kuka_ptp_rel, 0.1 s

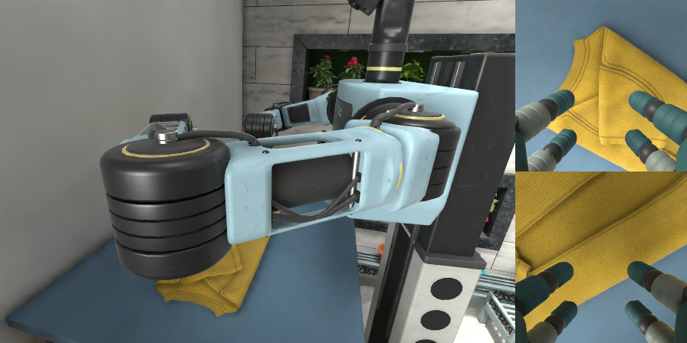R joints 68 45 -80 137 -105 98 40, 297 -108 95, -1 -1 -100, -64 -77 1, 41, tips 18 -29 131, 19 28 131, -19 28 131, -19 -28 131. L joints 90 41 -93 112 -89 88 5, 417 122 123, -4 1 -100, 42 -91 -3, 42, tips 18 29 131, 19 -29 131, -19 -29 131, -19 29 131. Torso joints 654. Base. Camera 206 578 459, 13 -92 -36, -99 -15 2

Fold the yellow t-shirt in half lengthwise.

R: PTP_REL {A1 0.55, A2 -2.92, A3 -0.69, A4 -1.23, A5 -0.26, A6 0.60, A7 -1.46}
L: PTP_REL {A1 0.41, A2 -0.15, A3 -0.25, A4 -1.27, A5 0.30, A6 -0.11, A7 -4.35}
L: GRIP(41.9)
